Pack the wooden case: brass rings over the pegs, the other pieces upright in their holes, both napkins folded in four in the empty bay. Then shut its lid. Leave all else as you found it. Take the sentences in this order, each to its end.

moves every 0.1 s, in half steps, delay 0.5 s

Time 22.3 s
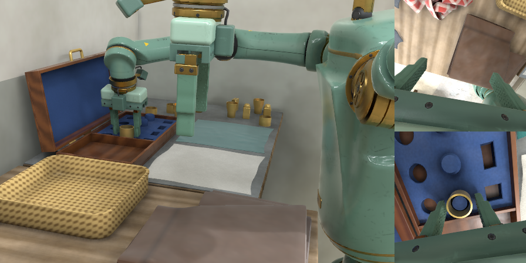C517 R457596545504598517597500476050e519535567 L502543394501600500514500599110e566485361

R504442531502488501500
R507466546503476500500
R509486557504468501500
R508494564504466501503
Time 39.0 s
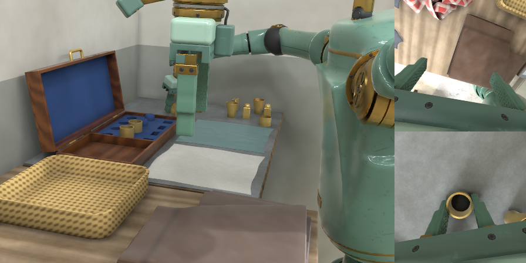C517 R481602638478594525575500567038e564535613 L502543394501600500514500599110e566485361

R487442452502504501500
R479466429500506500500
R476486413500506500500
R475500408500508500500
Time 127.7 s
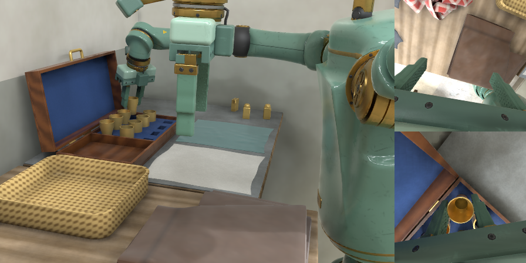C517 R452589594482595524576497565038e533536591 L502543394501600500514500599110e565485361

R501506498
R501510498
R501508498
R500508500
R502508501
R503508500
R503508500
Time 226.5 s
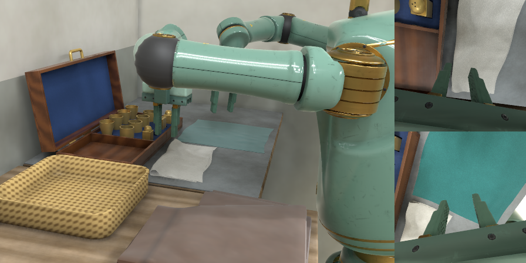C517 R521583566492599514590501544042e568527616 L485587517500600500593500464031e487532445

R502506461503478504500 L503502504499534504500
R502506461503478505500 L503502504499534504500
R500504461503480505500 L503504504499534504500
R502504461503480505500 L503504504498534502500
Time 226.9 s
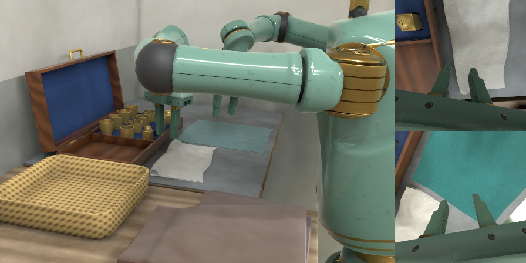C517 R521584559488598516583501556042e564526613 L485588518499600500581501442034e487534446

R500504461503478505500 L503504504498534502503
R500506459503478504500 L503502504499534504500
R500506459503478504500 L503504504499534504500
R502506459503480505500 L503504504499534504500
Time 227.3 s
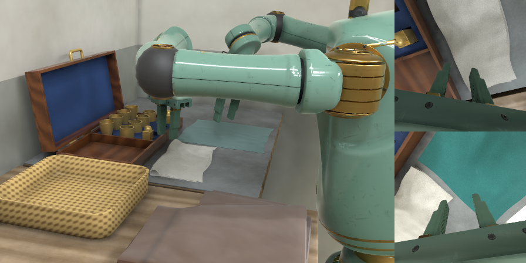C517 R521585551483597516573502568042e559525609 L486589519496600499564502423034e487537447

R502506461503478505500 L503504504499536504500
R502506461503478505500 L503504504499536504500
R500504459503478505500e478504472 L503504504499534504503
R500504459503480504500e478508472 L503504504498534502500e502522502
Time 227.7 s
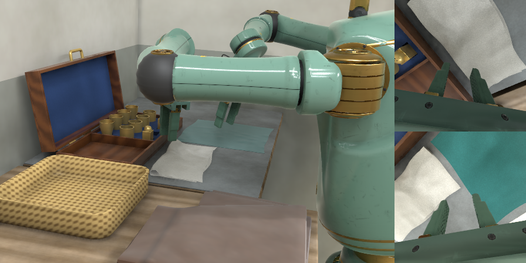C517 R521586542478596515561502579042e553525603 L486589519494600499543502410037e487539448

R500506459503480504500 L503504504498534502500
R500506461503478505500 L500506502499534504500
R500504463501478506500 L503504504499534504500
R499506465501478506500 L502504502499534504500
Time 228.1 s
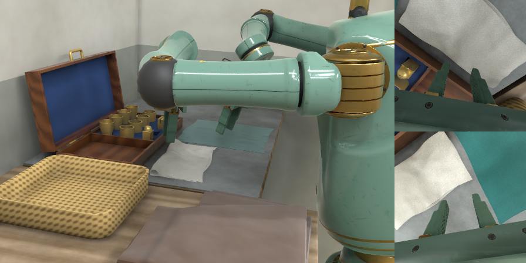C517 R521588534472595514548502588042e548525597 L486591520491600500519502402040e487542448

R497510468503480504500 L503504504498532502503
R491516465503486504500 L503514504500524502500
R486520462500492502500 L503522504500512502500
R483524469 L502528502
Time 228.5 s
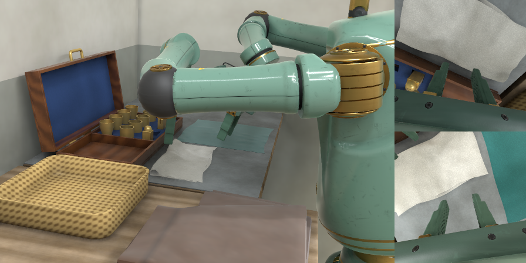C517 R521589526467594511534501594042e544525591 L486592521489599501494501400040e488546449

R483522479 L502524502500502500500
R490514490
hold
L500498500
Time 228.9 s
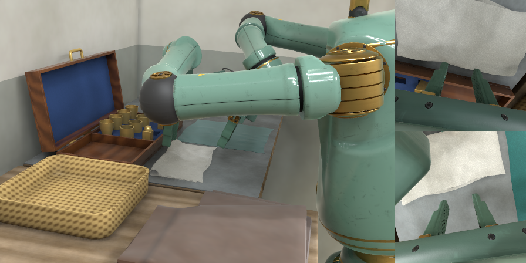C517 R519592519464593509524500597042e540526585 L487595522488599503477500403043e488549449

hold
hold
L502504500500498500500
L502510500
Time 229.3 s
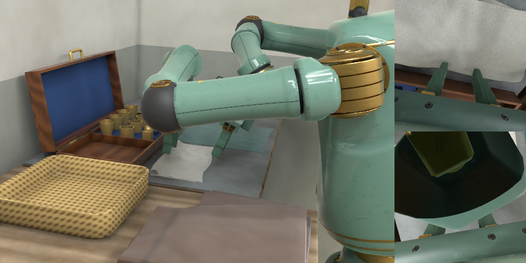C517 R516596516464593509524500597042e539529582 L487598522488599503476500403043e489552449

L500516500500496500500
L500518500
L500514500500496500500
L502510500
hold
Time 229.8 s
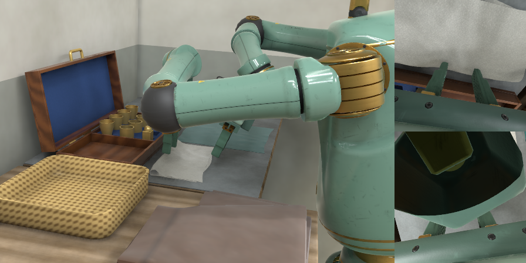C517 R516596516464593509524500597042e539529582 L487598522488599503476500403043e489552449

L500502500500500502497
hold
L500498500500500500500
L502498500
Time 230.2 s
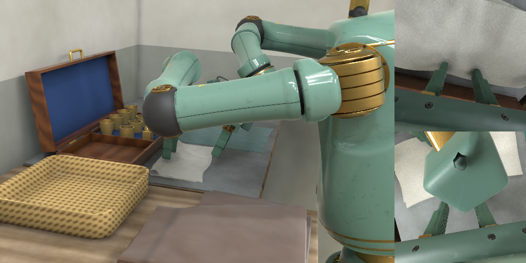C517 R516596516464593509524500597042e539529582 L487602522488599503479500402043e490554449

hold
hold
L500500500500500500503
hold
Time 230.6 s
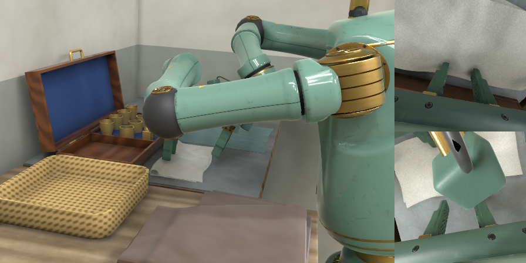C517 R516596516464593509524500597042e539529582 L487602522488599503479500402040e490555449

hold
L502500500500500500497
hold
L502502500
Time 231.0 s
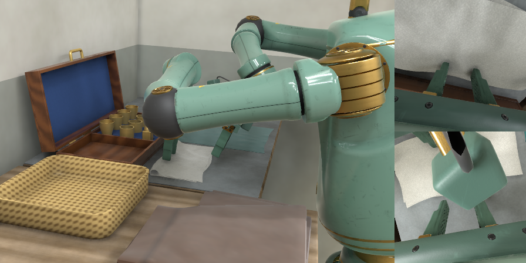C517 R516596516464593509524500597042e539529582 L487602522488599503479500402041e490555449

L500502500500500500496
L500502500500500500509
L500502500
hold
L500502500
L498504498
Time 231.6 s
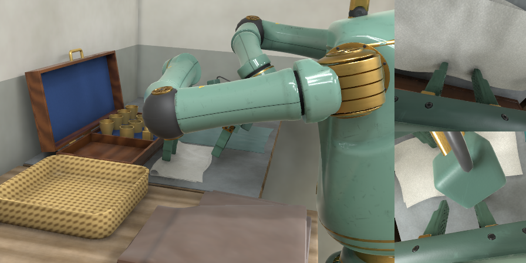C517 R516596516464593509524500597042e539529582 L487603522488599503479500402039e490555449

L496502499
L494502499
L494502501
L494502501
L494502501
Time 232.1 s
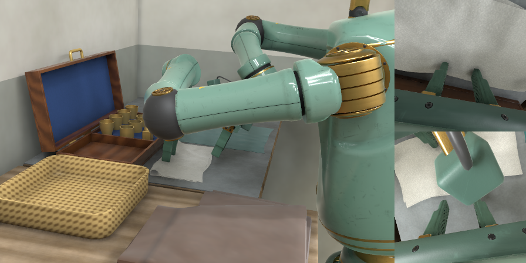C517 R516595516464593509524500597042e539529582 L487603522488599502479500402041e490555449

L492500502
L492500502
L494502501
L496502501
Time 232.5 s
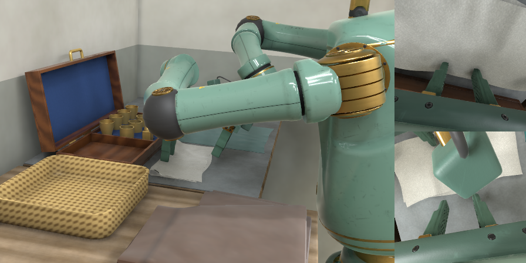C517 R516596516464593509524500597042e539529582 L485603523488599502479500402042e490555449

hold
L498500500
hold
hold
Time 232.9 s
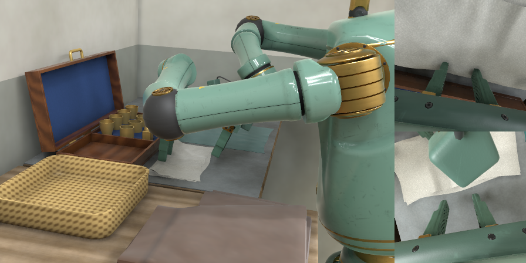C517 R516596516464593509524500597042e539529582 L484603523488599502479500402042e490555450

hold
R496502501
R490504502500498500500
R483508506500496500500
R479510508500496500500
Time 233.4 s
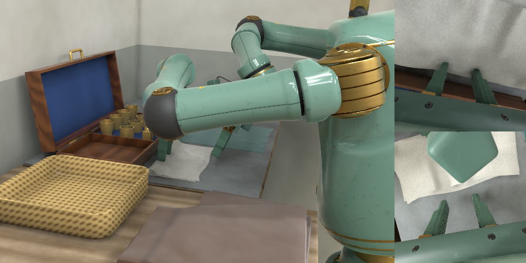C517 R516596516464593509524500597042e539529582 L484603523488599502479500402042e490555450

R475512507500496500500
R475512507500496500500
R478514505
R484514503500498502500
R490512502
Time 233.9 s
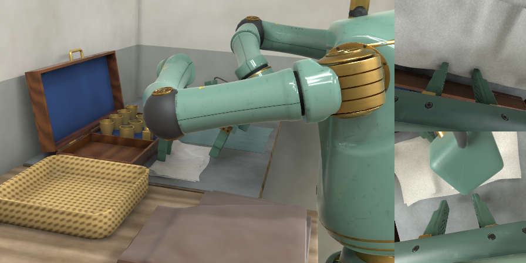C517 R514597517463593508522500598042e539530583 L484603523488599502479500402042e490555450

R496510501
hold
R500502500
hold
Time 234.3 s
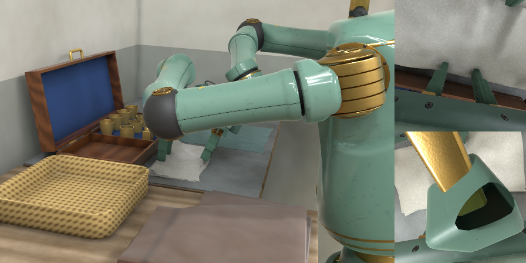C517 R509600518464593507520500598042e539532584 L484603523488599502479500402042e490555450

hold
hold
R502502500 L500502500
R504506499 L500504500
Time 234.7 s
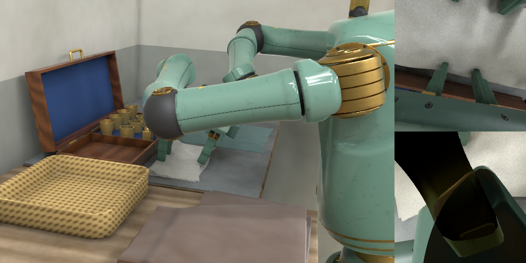C517 R508602518463593507519500598042e539532584 L484603523488599502479500402042e490555450

R502506498
R500504498
R498504500
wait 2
L500506500
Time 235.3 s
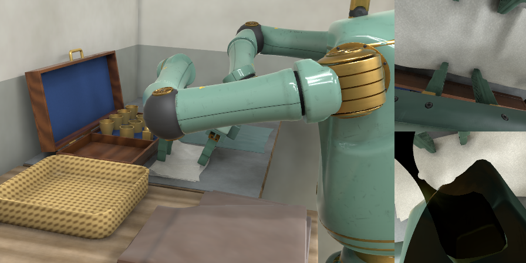C517 R508602518463593507519500598042e539533584 L484603523488599502479500402042e490555450

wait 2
L500504500
R498506500500500500495 L500504500500500500495
R500504500
R500504500
L500506500
R500504500500500498495 L500504500502500500495
hold
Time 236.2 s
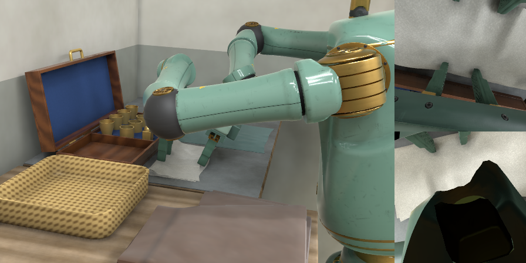C517 R508602518463593507519500598037e539533584 L484603523488599502479499402037e490555450

R500506500500500500495 L500504500500500500496
L500506500
R500504500
L500504502502500500500
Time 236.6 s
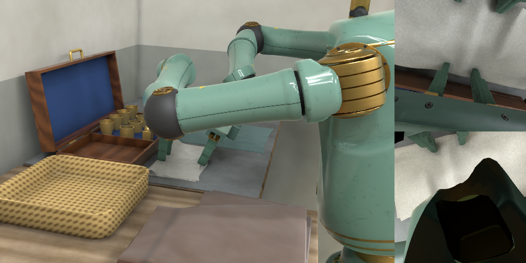C517 R508602518463593507519500598032e539533584 L484603523488599502479500402032e490555450

R500504500500500498495 L500504502502500500494
hold
R500506500500500500495 L500506500500500500496
hold
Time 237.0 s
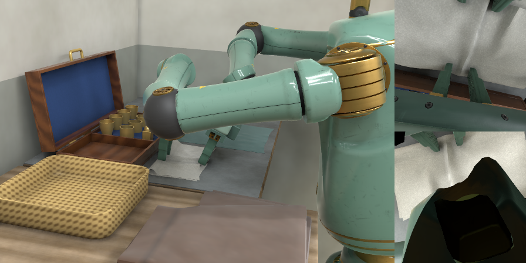C517 R508602518463592507519500598028e539533584 L484603523488599502479499402028e490555450

R500504500500500500495 L500504500500500500495
hold
R500506502500500498496 L500506500502500500495
hold
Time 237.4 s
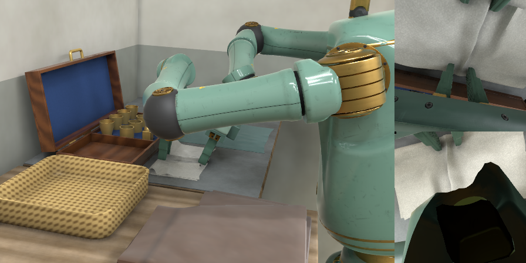C517 R508602518463593507519500598018e539533584 L483603523488599502479500402019e490555450

R500504500500500500496 L500504500500500500497
hold
R500506500500500500495
L500506500
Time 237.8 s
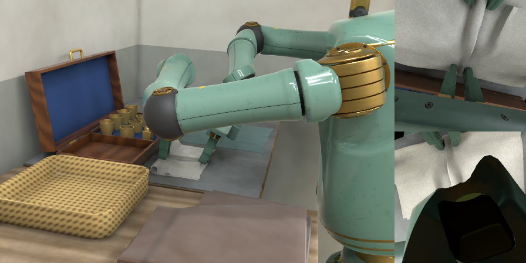C517 R508602518463593507519500598012e539533584 L483603523488599503479500402009e490555450

hold
R500504500 L500504500
hold
hold
R500506500 L500506500
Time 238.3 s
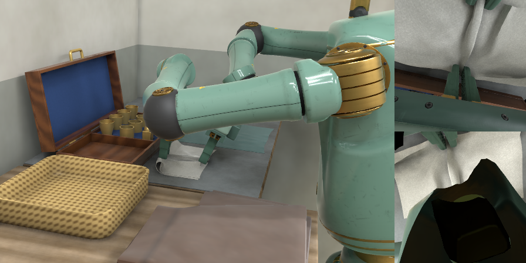C517 R508602518463592507519500598010e539533584 L483603523488599503479500402006e490555450

hold
L500504500
R500504500
hold
L500506500
hold
R500506500 L500504500
hold
hold
L500506500
R500504500
hold
L500504500
R500506500
hold
hold
R500504500 L500506500
hold
hold
R500506500
L500504500
hold
hold
R500504500 L500506500
hold
hold
R500506500 L500504500
hold
hold
R500504500 L500506500
hold
hold
R500506500 L500504500
hold
hold
L500506500
R500504500
hold
L500504500
R500506500
hold
L500506500
R500504500
hold
hold
R500506500 L500504500
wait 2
R500502500 L500500500
R500498500 L500496500
R500490500 L502490500
R500484500 L502484500500498502500
R502478500 L502478500
R502474500502500502500 L502474500500500502495
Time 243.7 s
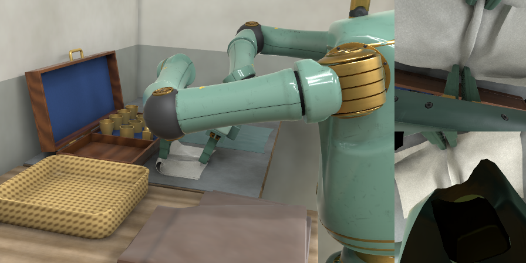C517 R508602518463592507519500598010e539533584 L483603523488599503479500402006e490555450

R502468500 L502470500500500502500
R504466499500502502500 L502466500500500502500
R502464500500502502500 L502462500500498502500
R502464500 L502462500500498502500
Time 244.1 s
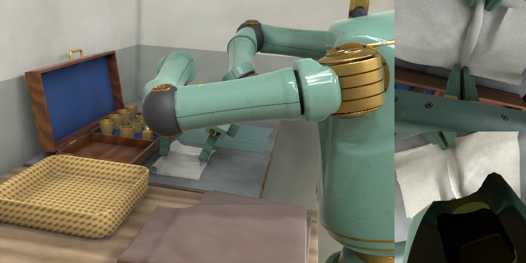C517 R508600518463593507519501598010e539531584 L484600523487599503480500402003e489553450

R502464498500500502500 L502464498501500504500
R502464498500500502500 L502464498
R502464498501500504500 L502464500500500502500
R502464498 L502464500500500502500
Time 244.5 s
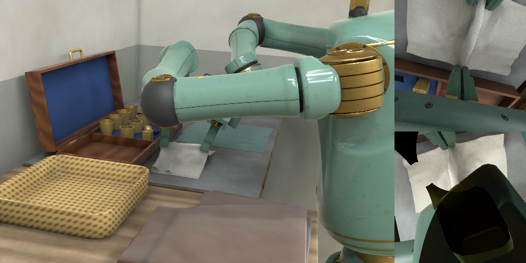C517 R508593518462592508520500598010e540526584 L484593523486599503480500402002e488548450

R502464498501502504500 L502464498501500504500
R502464498e504482497 L502464498501500504500
R502462498501500504500e504484497 L502464498501500504500
R502464498 L502464498
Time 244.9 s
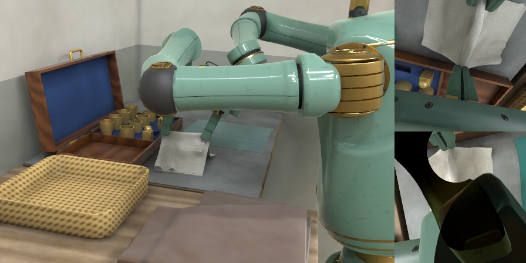C517 R508586518460591508520500598010e541521584 L484586523484599503480500402002e488543449

R501464496501500504500 L500462498500502502500
R501464496 L499462496501502504500
R499464494503500504500 L499464494
R496464493 L499466494
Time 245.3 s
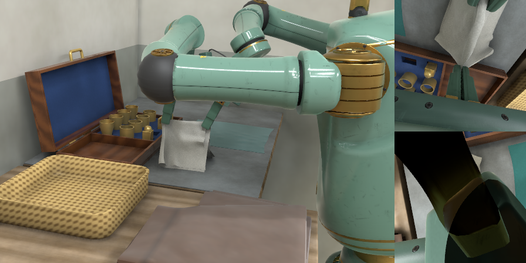C517 R509578518458590509521500598010e542517584 L484579522481598504480500402002e487537449

R496468493500500502500 L496470493500500502500
R498472492 L496472493
R499480494 L497480495
R499486496 L499484496
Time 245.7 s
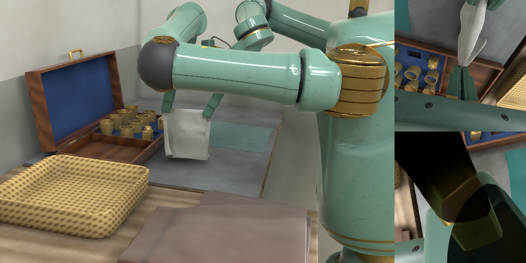C517 R509571517456589510521500598010e543512583 L484571521479598505479500402002e487531448

L500492498
R500496500500500502500 L500496500500500502500
L500500500
hold
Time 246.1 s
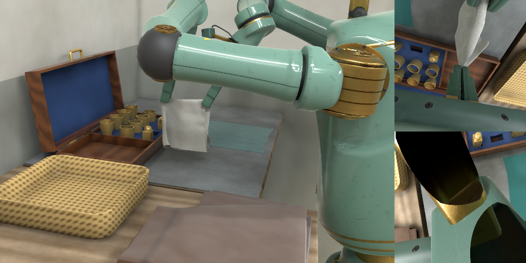C517 R508565515455589510521500598010e543508581 L483566520479598505479500402002e487527447

hold
hold
hold
hold
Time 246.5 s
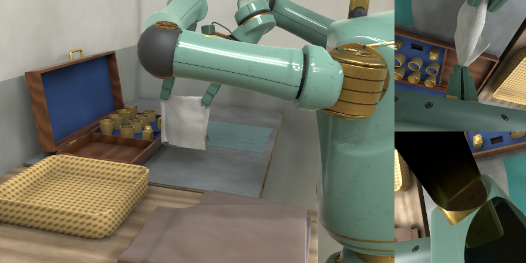C517 R508564515454588510521500598010e544507581 L483565520478597505479500402002e487527447

hold
hold
hold
hold
